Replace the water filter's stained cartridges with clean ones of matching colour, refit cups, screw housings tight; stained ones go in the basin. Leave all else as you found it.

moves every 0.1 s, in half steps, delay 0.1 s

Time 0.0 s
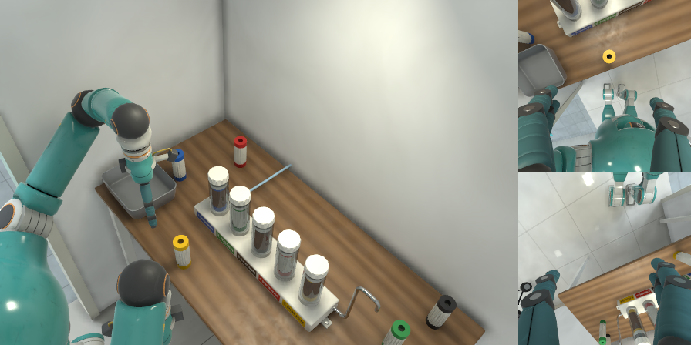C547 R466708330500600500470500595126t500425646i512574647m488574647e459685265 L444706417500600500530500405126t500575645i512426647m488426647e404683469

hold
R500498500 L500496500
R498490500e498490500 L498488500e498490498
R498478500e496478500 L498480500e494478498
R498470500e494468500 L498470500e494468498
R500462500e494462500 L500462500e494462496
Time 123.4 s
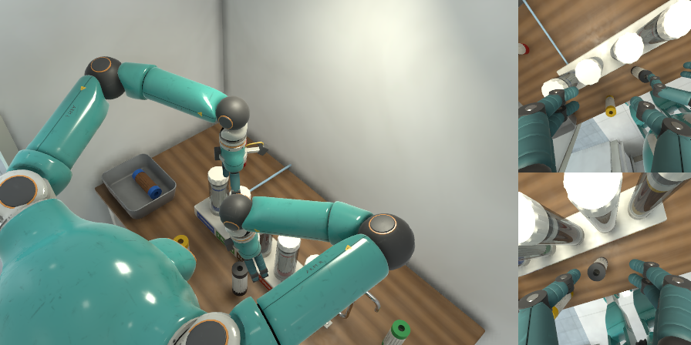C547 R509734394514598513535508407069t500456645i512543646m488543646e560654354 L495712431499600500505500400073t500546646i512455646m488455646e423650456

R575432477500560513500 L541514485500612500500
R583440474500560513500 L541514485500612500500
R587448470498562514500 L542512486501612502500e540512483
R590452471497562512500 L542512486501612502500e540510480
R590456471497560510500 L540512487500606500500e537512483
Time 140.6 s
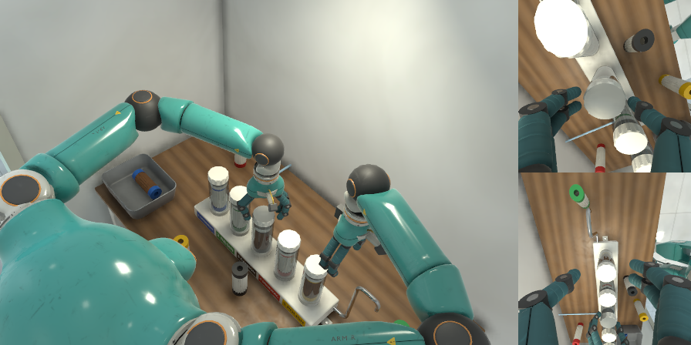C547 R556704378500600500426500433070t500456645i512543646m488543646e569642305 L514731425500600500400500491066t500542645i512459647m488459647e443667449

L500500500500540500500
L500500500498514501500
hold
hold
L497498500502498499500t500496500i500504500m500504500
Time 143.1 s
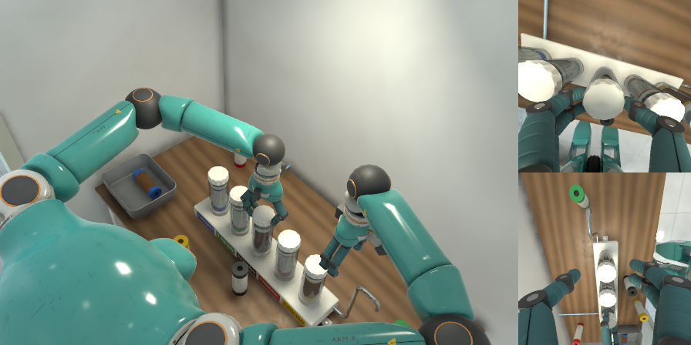C547 R556704378500600500426500433070t500456645i512543646m488543646e569642305 L514730423500600499587499450046t500532644i512468646m488469646e443665448

L497496510502384499500
L496496508502384499500t500461483i500532489m500530490
L496496508502384499500
L496496508500384500500
L495496506500384500500
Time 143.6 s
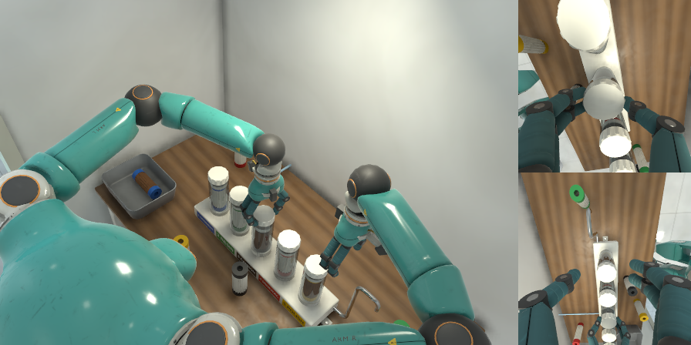C547 R556704378500600500426500433070t500456645i512543646m488543646e570642305 L514730424500600499585500553046t500532645i512468646m488469646e443663448

L495496506502384499500
L494496505502384499500
L494494505502384499500
L495494504502386499500
L495494504502384499500
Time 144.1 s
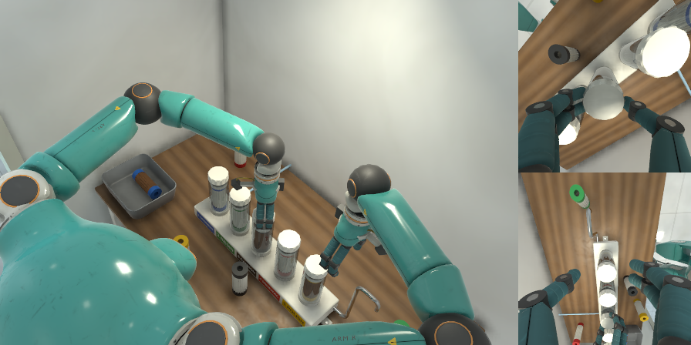C547 R556705378500600500426500433070t500456645i512543646m488543646e570642305 L514730424501600499492501600046t500532644i512467646m488469646e443661448

L496494501500388500500
L497494502500404500500
L498494501503426500500e502484496
L498494501503458500500
hold
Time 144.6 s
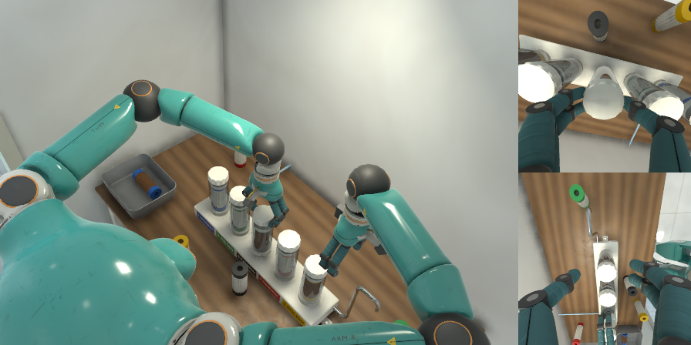C547 R556704378500600500426500433070t500456645i512543646m488543646e569642305 L514730424500600500419500559046t500532644i512467646m488469646e443659448

L498494501500498500500
hold
Lt500470489i500525493m500523493
L500496500501502502500t500489498i500509499m500508499
L500498500501504502500t500501500i500499500m500499500
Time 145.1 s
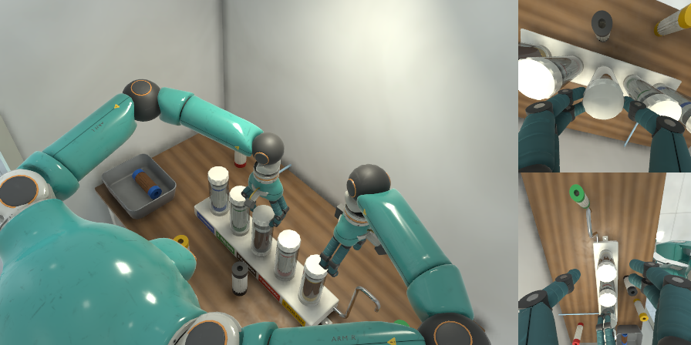C547 R556704378500600500426500433070t500456645i512543646m488543646e570642305 L514730424501600500418501557047t500532644i512467646m488468646e443659448

R500500500 L499498498500508500500t500502500i500498500m500498500
L499500498500516500500t500503500i500497500m500497500
L499502498501538502500t500503500i500497500m500497500
L500502500501562502500t500508500i500494500m500492500
L500502500500584503500t500507500m500492500
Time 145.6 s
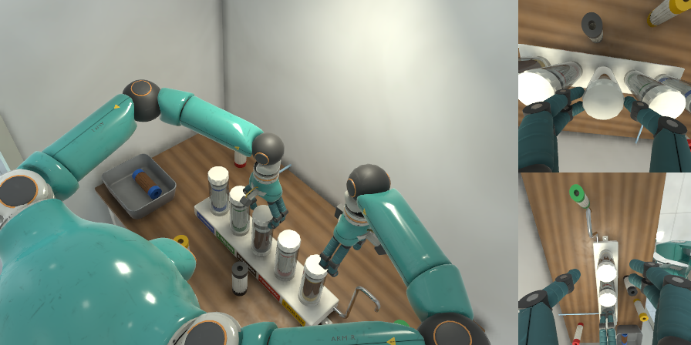C547 R556704378500600500426500433070t500456645i512543646m488543646e569642305 L514730424500600500432500574055t500536645i512463647m488464647e443659448

L500500500500598503500i500497500m500495500
L500500500500604500500m500499500
L500500500500606500500t500501501
L500500500501608502500
L500498500500606503500
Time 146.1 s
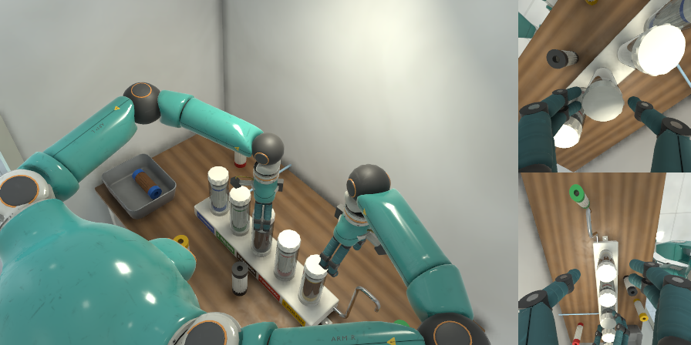C547 R556704378500600500426500433070t500456645i512543646m488543646e570642305 L514730424500600500520500598066t500542645i512459647m488459647e443661448

L500498500498604501500
L500500500500602500500
L500500500501588502500
L500500500501568502500
L500500500500538500500
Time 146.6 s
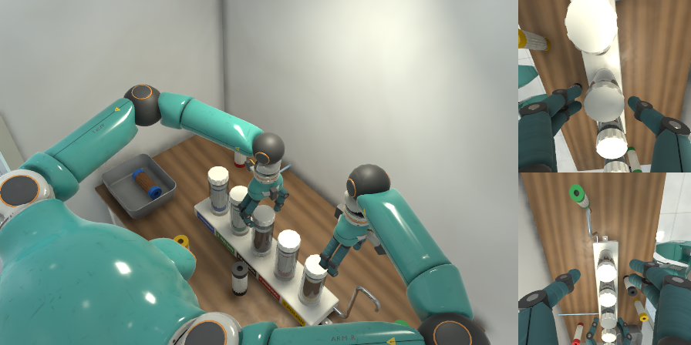C547 R556704378500600500426500433070t500456645i512543646m488543646e570642305 L514730424500600500589500545066t500542646i512459647m488459647e443663448

hold
L500500500500502500500
hold
hold
L502500499500498500500t500496500i500504500m500504500
L503500498t500488500i500512500m500512500
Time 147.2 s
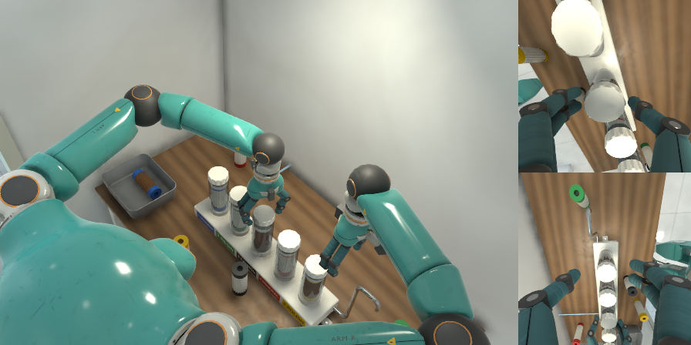C547 R556704378500600500426500433070t500456645i512543646m488543646e570642305 L514730424500600500594500535066t500542646i512459647m488459647e443663448

L503500498500496500500m500512500
L502498499500494500500t500496499i500503499m500503499
L502498499500488500500t500481495i500514497m500514497
L502498499500478500500t500465486i500527492m500527492
L502498499500458500500t500456478i500536487m500536487
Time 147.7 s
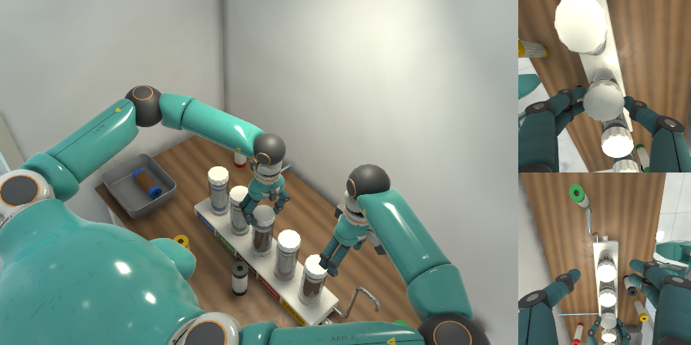C547 R556704378500600500426500433070t500456645i512543646m488543646e569642305 L514730424500600500591500542049t500533645i512467646m488467646e444663448

L500496500500438500500t500458479m500535488
L500494500499420498500i500536487m500536488
L502494499499408498500t500460481i500535488m500535488
L500494497499404498500t500461482i500534488m500534489
L502492499499402498500m500533489e499484498
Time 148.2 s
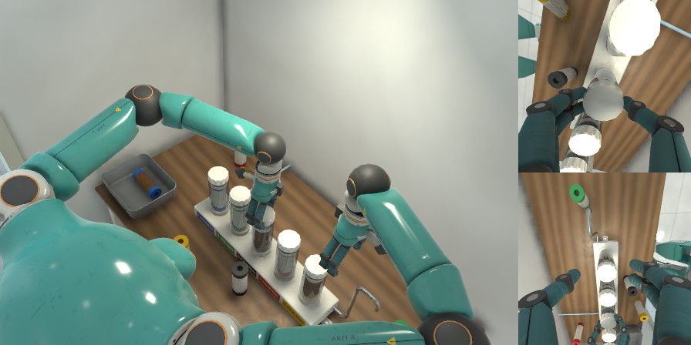C547 R556704378500600500426500433070t500456645i512543646m488543646e570642305 L514730424499600498543502590046t500531645i512468646m488468646e444662448

L502492499499402498500t500462483i500533489m500532489
L503492498499402498500i500532489
L503492498500402497500
L503492498502404499500
L502498499500418500500t500463484
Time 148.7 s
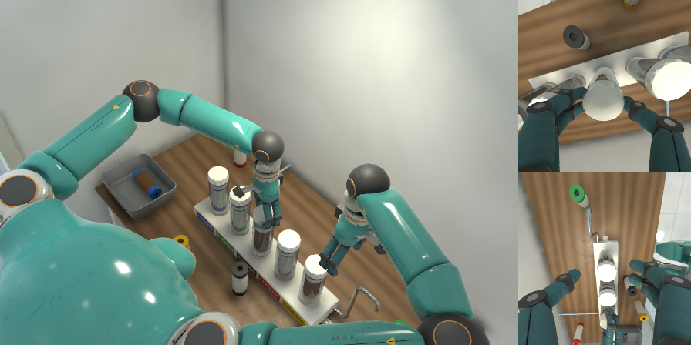C547 R556704378500600500426500433070t500456645i512543646m488543646e569642305 L514729424502600498454502589046t500531645i512468646m488468646e443660448

L500502500499438498500
L498500501499466498500
L498498501500488500500
hold
L500500500
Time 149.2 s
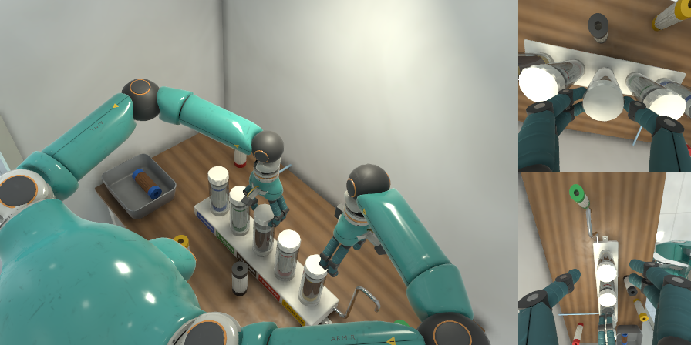C547 R556704378500600500426500433070t500456645i512543646m488543646e569642305 L514729424502600498424502565047t500532645i512468646m488468646e443658448

L500498500
L500486500
L500470500
L500450500
L499434498
